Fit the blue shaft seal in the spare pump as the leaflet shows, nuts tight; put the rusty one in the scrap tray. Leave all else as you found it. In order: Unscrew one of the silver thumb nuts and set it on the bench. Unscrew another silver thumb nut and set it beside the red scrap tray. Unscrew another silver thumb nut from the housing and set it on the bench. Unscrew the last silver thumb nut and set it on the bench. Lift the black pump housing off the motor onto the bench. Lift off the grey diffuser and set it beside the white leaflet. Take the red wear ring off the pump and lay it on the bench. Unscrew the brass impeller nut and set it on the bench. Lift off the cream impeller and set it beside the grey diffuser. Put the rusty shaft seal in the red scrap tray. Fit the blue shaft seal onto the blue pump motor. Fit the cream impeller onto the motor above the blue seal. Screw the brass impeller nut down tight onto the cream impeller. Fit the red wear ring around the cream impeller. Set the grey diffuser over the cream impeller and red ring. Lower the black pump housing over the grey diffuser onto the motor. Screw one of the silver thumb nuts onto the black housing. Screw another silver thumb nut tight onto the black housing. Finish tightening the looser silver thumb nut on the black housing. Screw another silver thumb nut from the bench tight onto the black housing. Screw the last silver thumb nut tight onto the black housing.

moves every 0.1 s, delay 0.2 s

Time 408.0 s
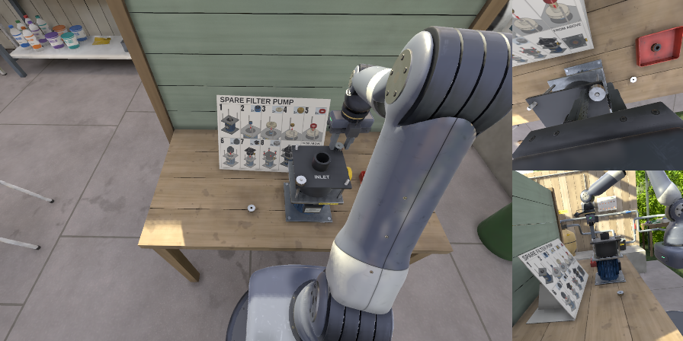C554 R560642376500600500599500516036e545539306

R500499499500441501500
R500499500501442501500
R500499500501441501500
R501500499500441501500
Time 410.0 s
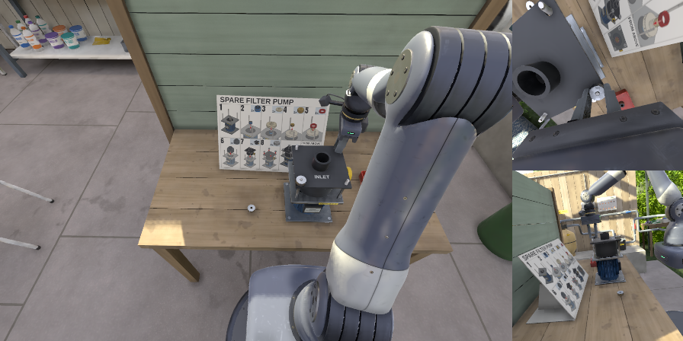C554 R560642376500600500532500595025e545539306

R500500500499557499500
R500500500499550499500
R501499501499543499500
R501499501500537500500
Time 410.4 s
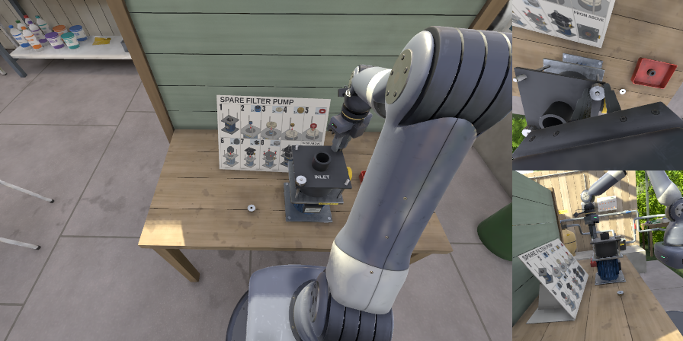C554 R560642376500600500593500536025e545539305

R501499501500530500500
R501499501500529499500
R501499501500529499500
R501499501500528499500
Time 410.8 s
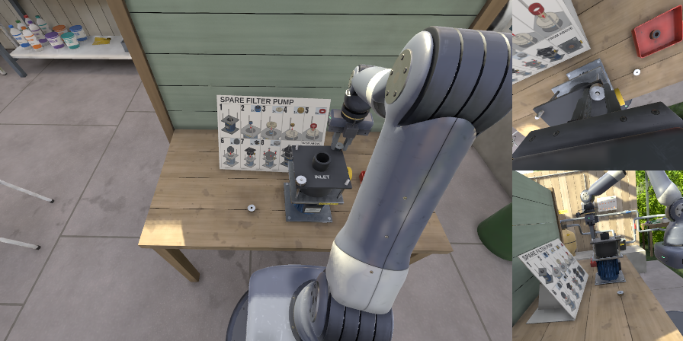C554 R560642376500600499598500481025e545539306

R501499501500528499500
R501499501500529499500
R501499501500529499500
R501499500499528499500
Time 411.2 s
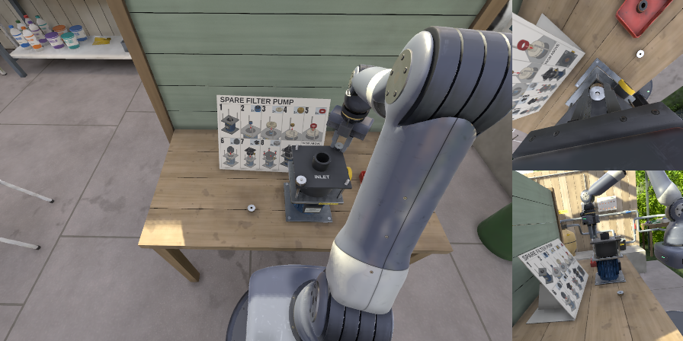C554 R560642376499600500581500441025e545539306

R501499500499528499500
R501499500499528499500
R501499500499529499500
R501499500499528499500
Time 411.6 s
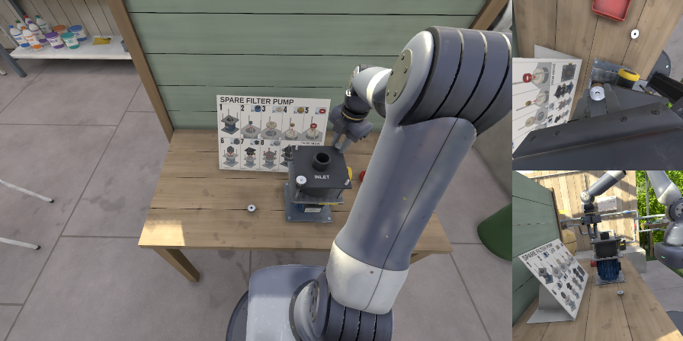C554 R560642376499600500548500412025e545539306

R501499500499528499500
R501499500499528499500
R501499500499528499500
R501499500499528499500
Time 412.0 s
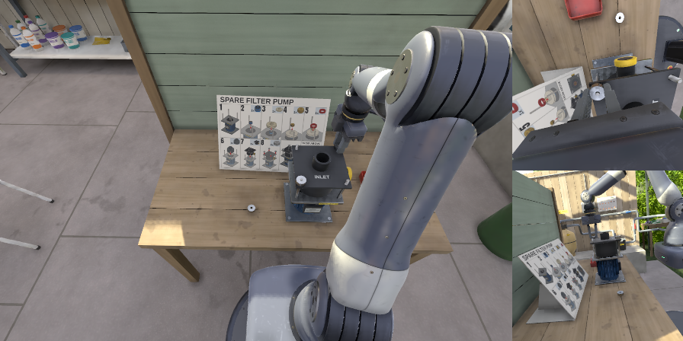C554 R560642376499600500506500400025e545539306

R501499500499528499500
R501499500499529499500
R501499500499529499500
R501499500499529499500
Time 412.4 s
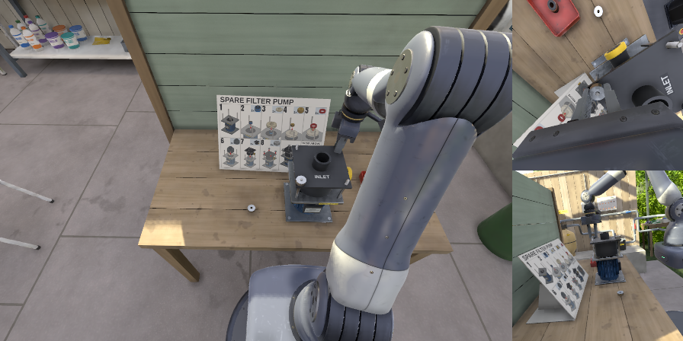C554 R560642376499600500464500407025e545539305

R501499500499528499500
R501499500499529499500
R501499500499528499500
R501499500500522500500
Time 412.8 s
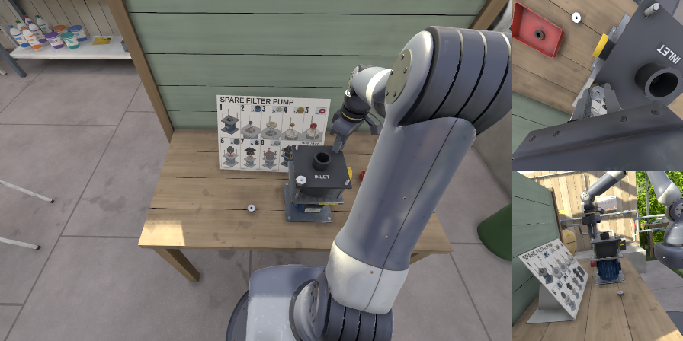C554 R560642376500600500428500431025e545539306

R500500499500493500500
R500500499500486500500
hold
hold
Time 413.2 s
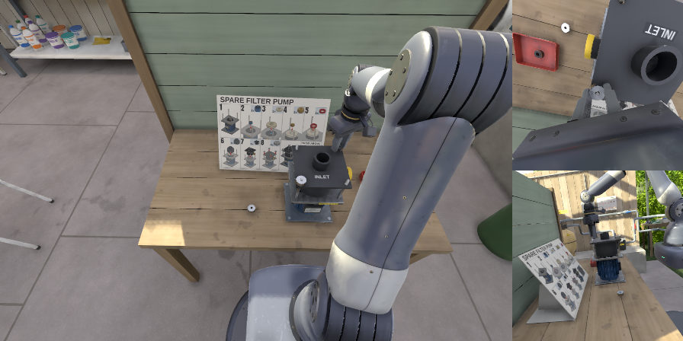C554 R560642376500600499416500445026e545539306

hold
R500500499500506500500
R500500499500514500500
R501499499500517500500
R501499499500516500500
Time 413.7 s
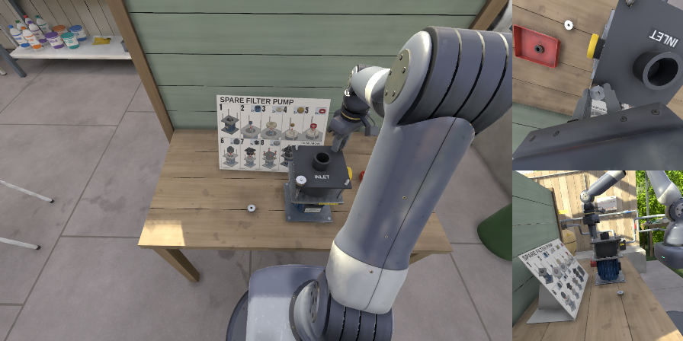C554 R560642376501600499417500444025e545539306

R500499499500511500500
R500499500500505500518
hold
hold
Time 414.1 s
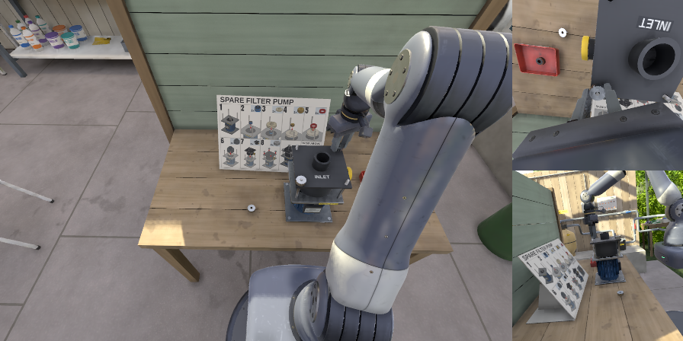C554 R560642376501600499408500460026e545539306

hold
hold
R500500499
hold
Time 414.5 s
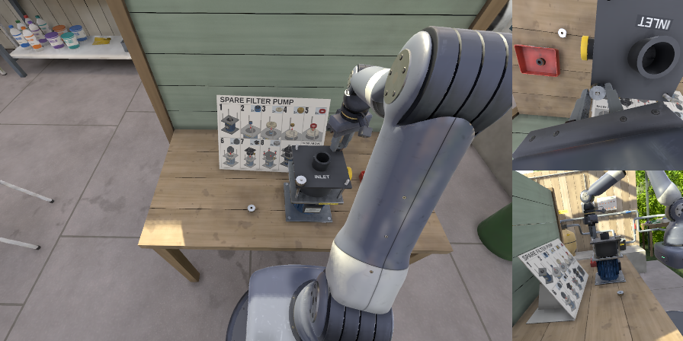C554 R560642376501600499408500461034e545539306

hold
R501498499
R501489499
R500477499500496500500
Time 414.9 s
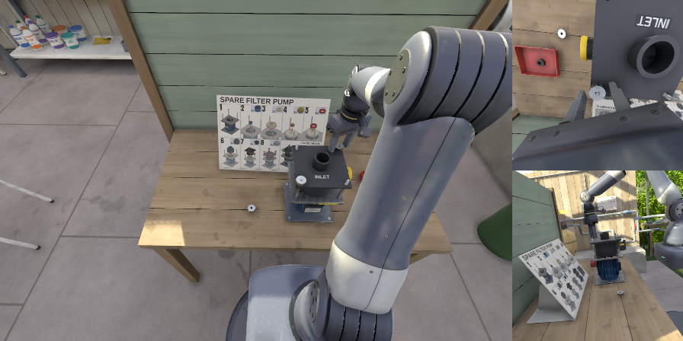C554 R560642376500600499407500462044e545539306

R498466498501482501500
R497460496501468501500
R495460493500461500500
R492465491500459500500
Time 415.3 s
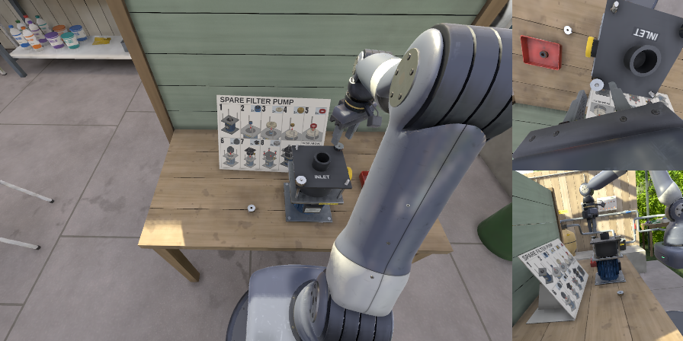C554 R559631376500600500416500445044e544537302

R489469488500457500500
R486474485500457500500
R483481482500458501500
R481486480500458501500
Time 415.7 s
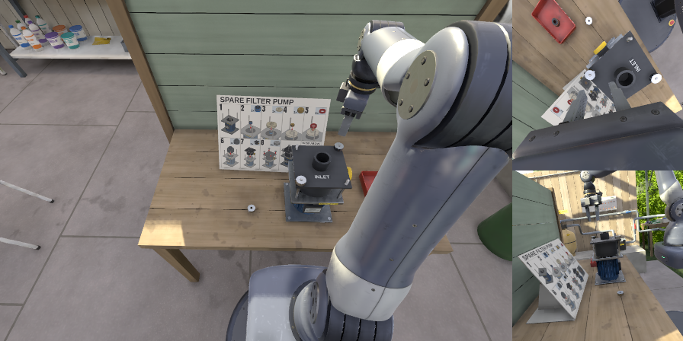C554 R555616371501600500465500406044e541532293

R480492479500458500500
R480497479500458500500
R480502479500458501500
R480506480500458501500
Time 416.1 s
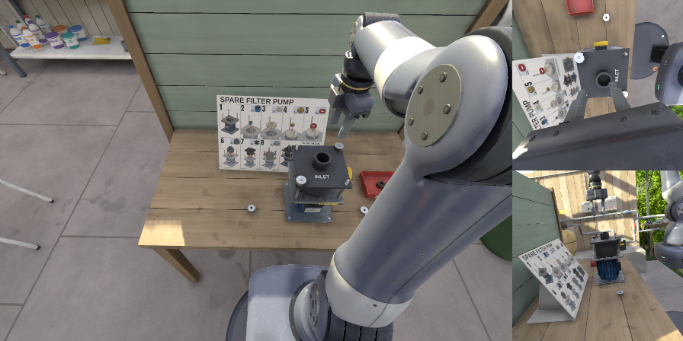C554 R547611363501600501529500404044e538529282

R481510480500458501500
R481513480500458500500
R482516481500458500500
R483519482500458501500
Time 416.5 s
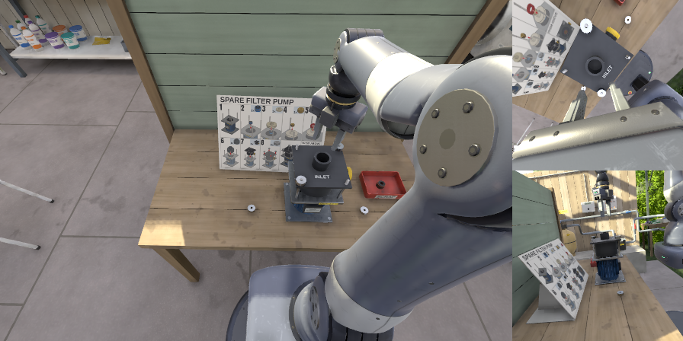C554 R538614354500600500581500441044e536528274

R484524483500458501500
R486528485500459500500
R489534488500460500500
R492537491500463501500
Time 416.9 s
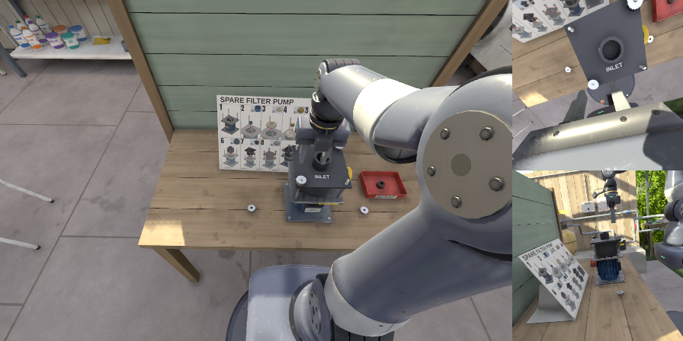C554 R530624346500600500600500502044e535527270

R496532495500476501500
R499523498500491500500
R500515499
R500508500501500500500
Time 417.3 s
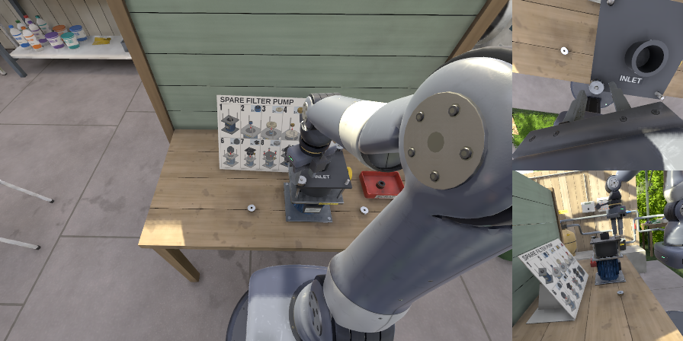C554 R527639343499600500589501545044e534528275

R501504500
hold
hold
hold
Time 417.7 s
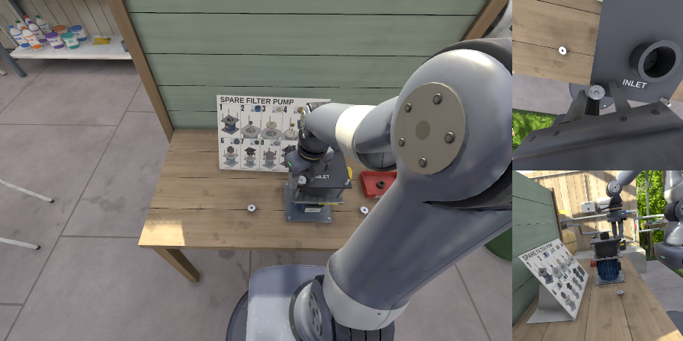C554 R527642343500600500589500546044e534528278

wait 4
R501500500
hold
hold
R500500500500504500492
R499500500499509500460
R499499500499515500460
R500499500500520500500
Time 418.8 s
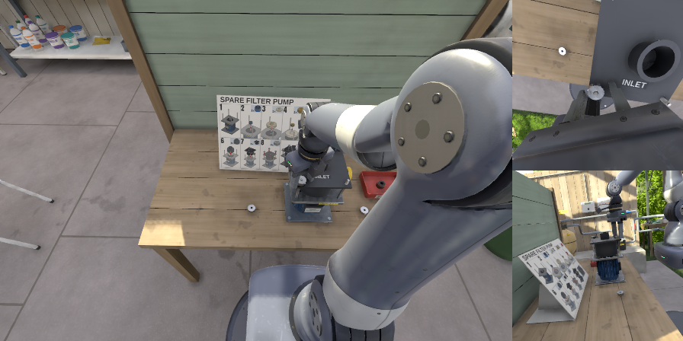C554 R527642343500600500590500543040e534528279

R501499501501525500500
R501499501500528499500
R502499501500529499500
R502499501501527499500
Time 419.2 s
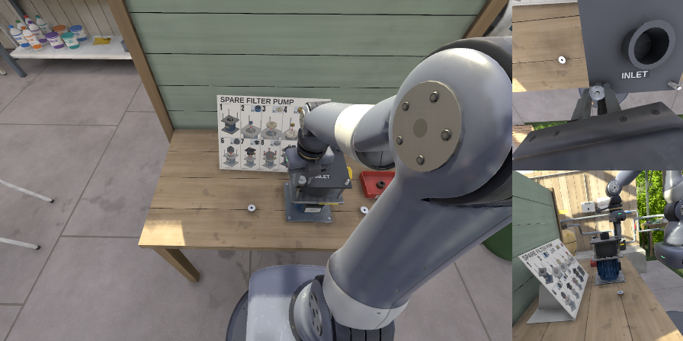C554 R527642343499600500599501516025e534528279

R502499501501521499500
R502499501500515500500
R502499501500511500500
R503499501501510499500
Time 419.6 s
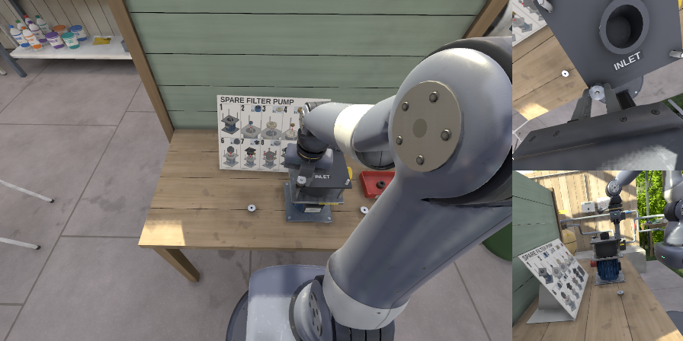C554 R526642343500600500598500478025e534528279

R503499501501510499500
R503499501500510500500
R503499501500511500500
R503499501500511499500
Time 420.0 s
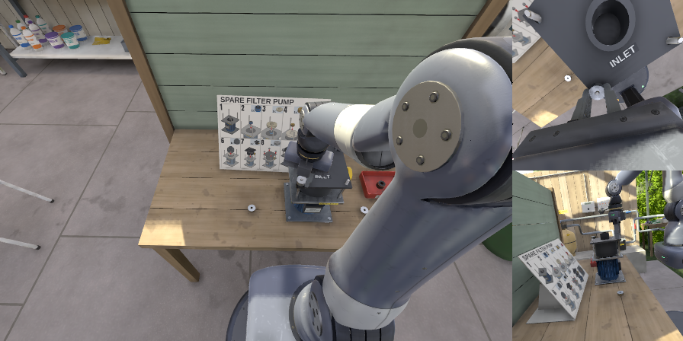C554 R526642343499600500593500464025e534528279

R503499501500510499500
R503499500500510499500
R503499500500510499500
R503499500500511499500
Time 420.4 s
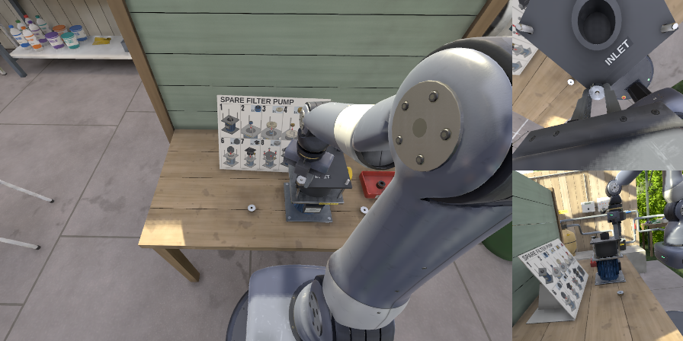C554 R526642343499600499587500451025e534528279

R503499500500511499500
R503499500500510499500
R503499500500510499500
R503499500500511499500
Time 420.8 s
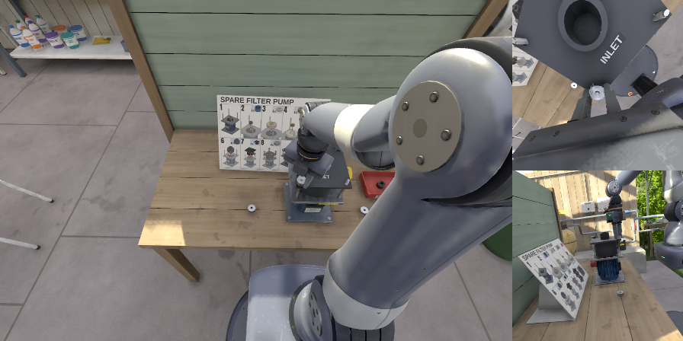C554 R526642343499600500579501439025e534528279

R504499500500511499500
R504499500500512499500
R504499500500518499500
R504499500500525499500
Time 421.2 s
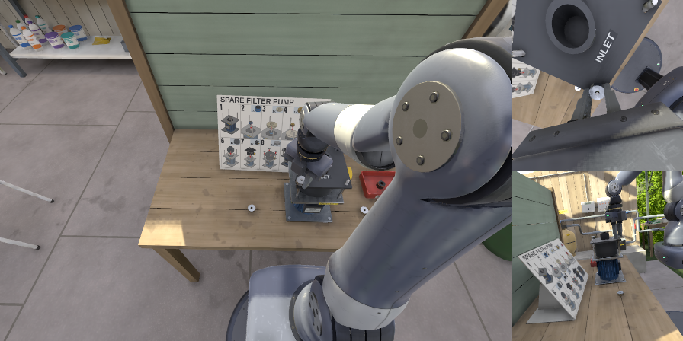C554 R526642343499600500569501428025e534528279

R504499500500529499500
R504499500500529499500
R504499499500522499500
R504499499499515499500
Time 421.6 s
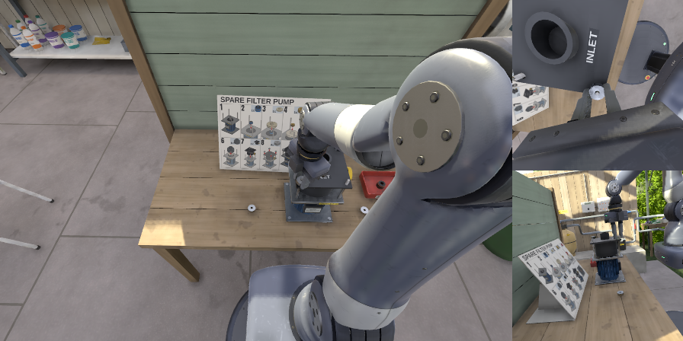C554 R526642343499600500542501409025e534528279

R504499499499512499500
R504499499499511499500
R504499499499511499500
R504499499499511499500
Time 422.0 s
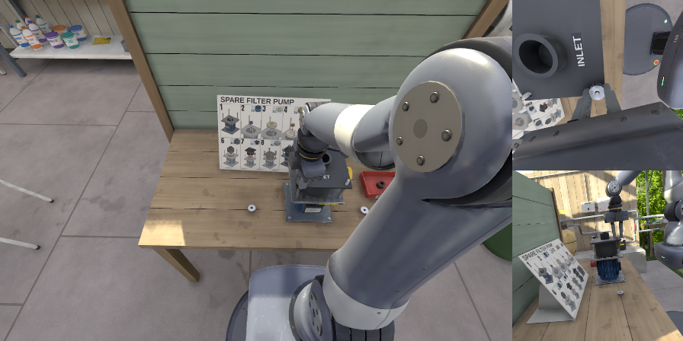C554 R526642343499600500519501402025e534528279

R504499499499511499500
R504499499499511499500
R504499499499511499500
R504499498499511499500
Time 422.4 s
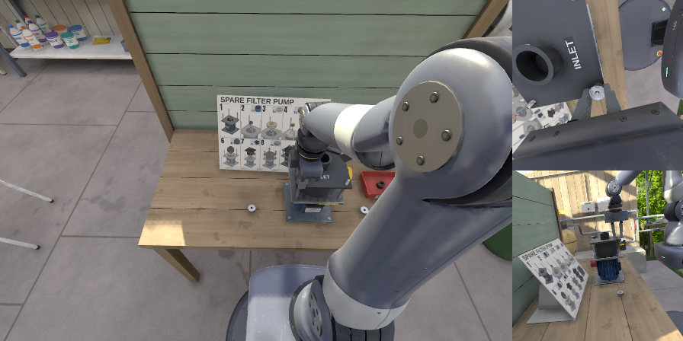C554 R526642343499600500504501400025e534528279

R504499498499511499500
R504499498499511499500
R504499498499511499500
R501500499500499500500
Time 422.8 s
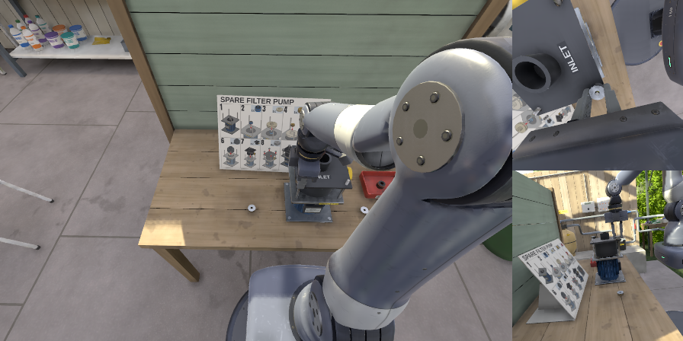C554 R526642343499600501490500400025e534528279

hold
hold
hold
hold
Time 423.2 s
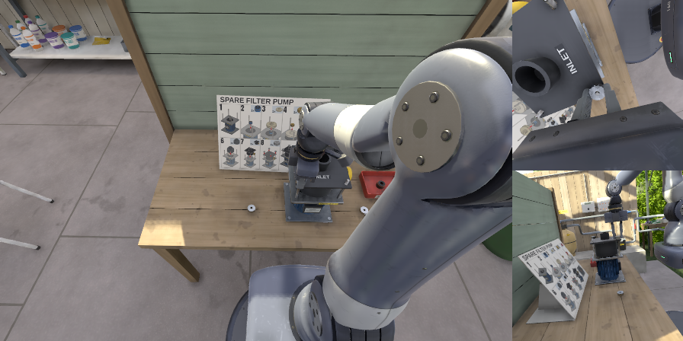C554 R526642343499600501486501401025e533528279

R501499499500507500500
R501499499500515500500
R501499499500517500500
R501499499499515500500
R501499499499511500500
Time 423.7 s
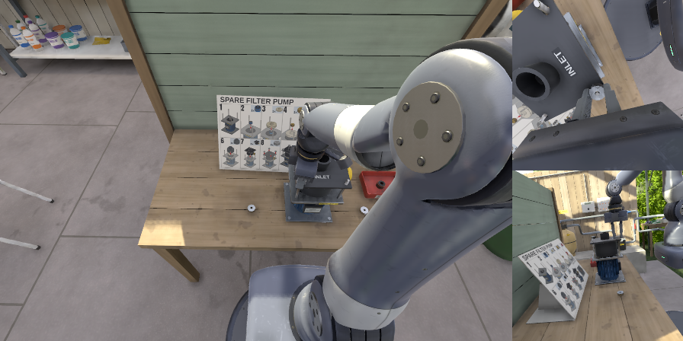C554 R526642343499600501475501403025e533528279

R500499499500505500519
hold
hold
R501500500
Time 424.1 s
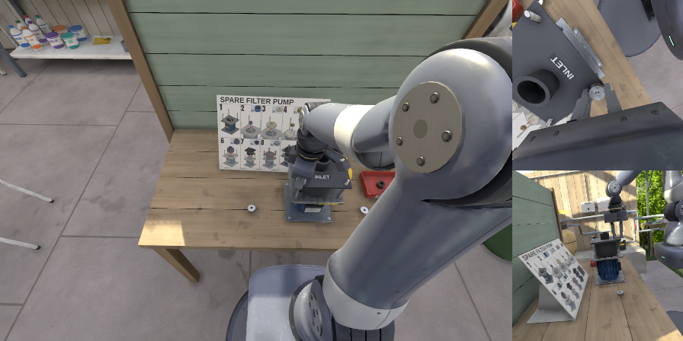C554 R526642343499600501465500406032e533528279

R501499500
R501490500
R500480500
R497471500500495500500
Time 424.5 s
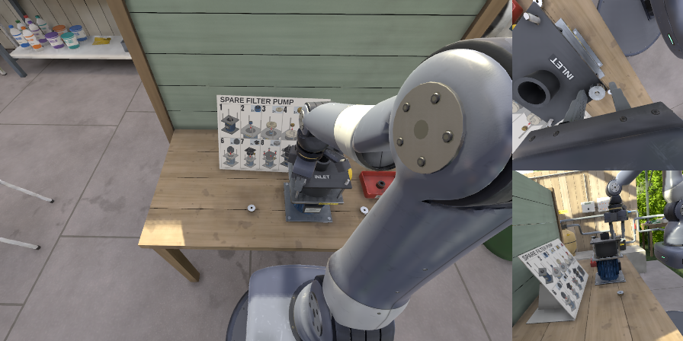C554 R526642343499600501464500407044e533528279

R490467502500487500500
R476469505500476500500
R463476507500467500500
R459493508499463500500
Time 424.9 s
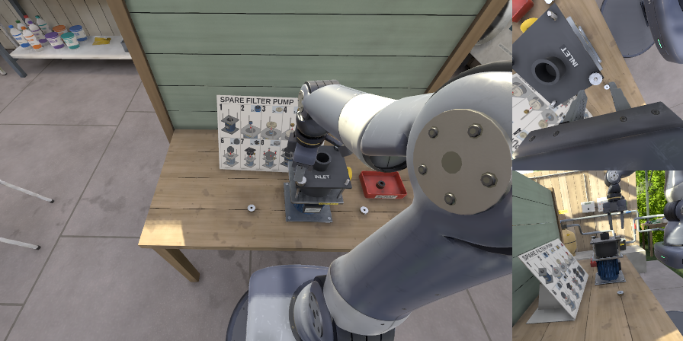C554 R522629344499600501478501403044e534527272

R460509508499461501500
R465521507500461501500
R472529505500461501500
R479533504500461501500
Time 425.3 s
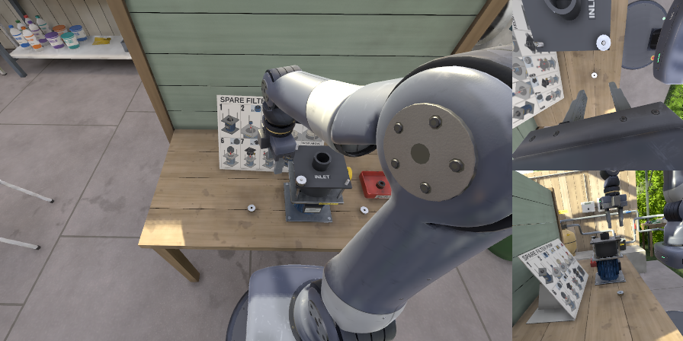C554 R505628347499600500534500406044e531528276

R484535503501461501500
R487537502501460501500
R490537501500461500500
R492538502500461500500
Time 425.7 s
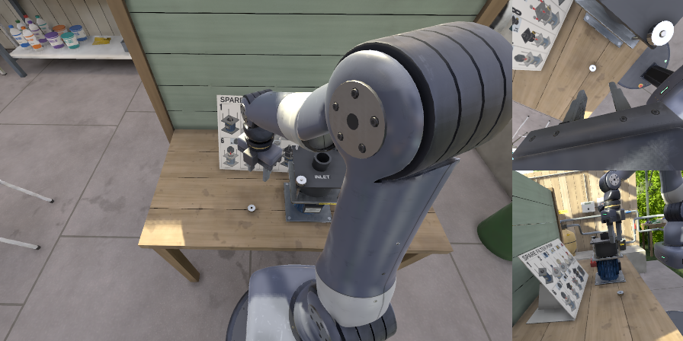C554 R495643349500600500582500442044e524531287

R493540501501460501500
R495542501501461501500
R496545500500460500500
R497547500500462500500
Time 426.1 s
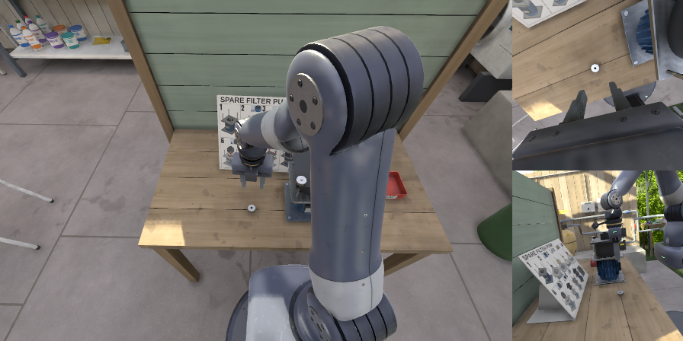C554 R491661350500600500600500499044e517537299

R498548500501465501500
R500539500501474501500
R500530500500483500500
R500515500500492500500
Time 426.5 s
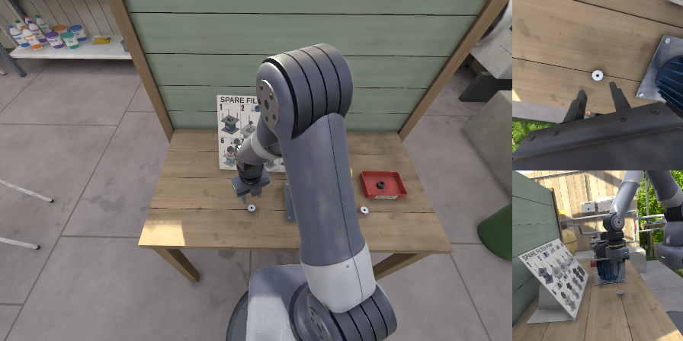C554 R490682350500600500586500551044e509547312

R501504499
hold
hold
hold
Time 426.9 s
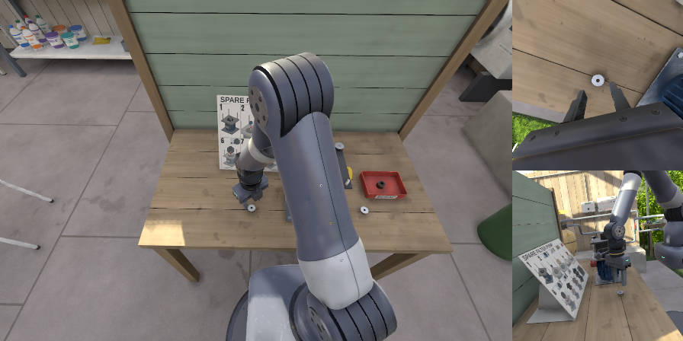C554 R490688350500600500580500560044e507552318

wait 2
R500513500
R500526501
R500528501
R501522501
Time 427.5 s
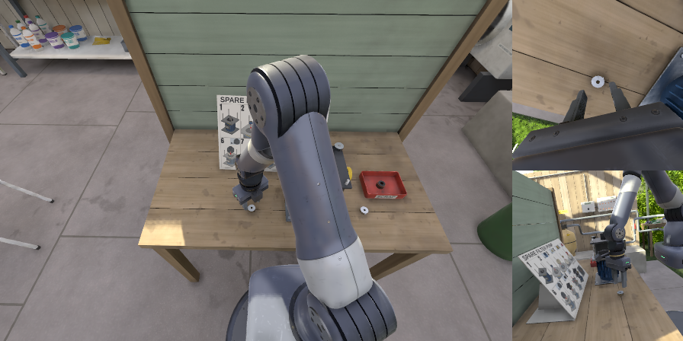C554 R490692350500600500580500560044e506554319

R501515500
R501509499
R501504499
hold
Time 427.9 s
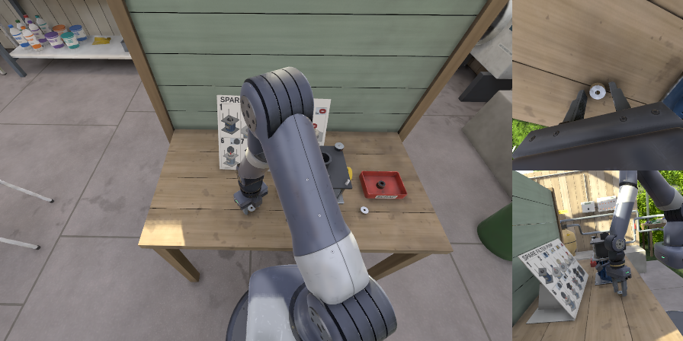C554 R490701350500600500580500560044e503562325

hold
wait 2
R500499500500501501492
R500499500501501501460
R501499500501500500460
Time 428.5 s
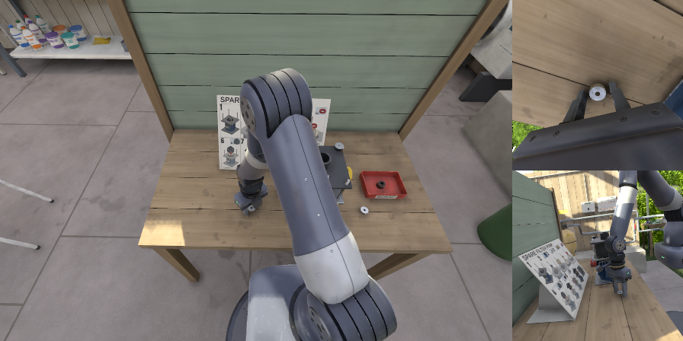C554 R490702350500600500580500560044e503563326

R501499499500500500466
hold
hold
hold
